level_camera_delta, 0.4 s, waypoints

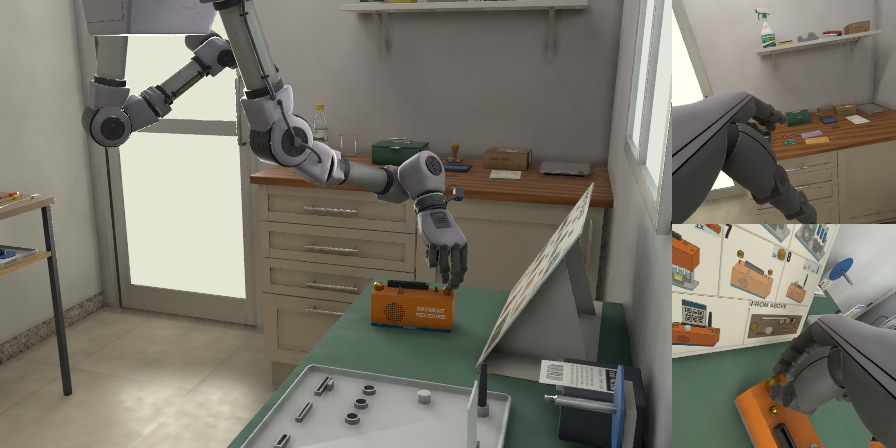R 220 450 1256, 0 100 0, 33 0 -95, 14, tips 15 34 124, 22 60 126, 5 65 128, -11 40 66, -27 38 60. L -183 98 1850, 58 77 26, -14 41 -90, 96, tips 15 13 123, 26 -106 124, 5 -107 125, -16 -106 122, -40 -102 103. Base. Camera 550, 0 26 97, 100 1 0

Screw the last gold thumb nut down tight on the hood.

R499500500500418500493t500501500i500497500m500492497r500500500l500500500 L500500500500500500500t499500500i500501500 B500500500
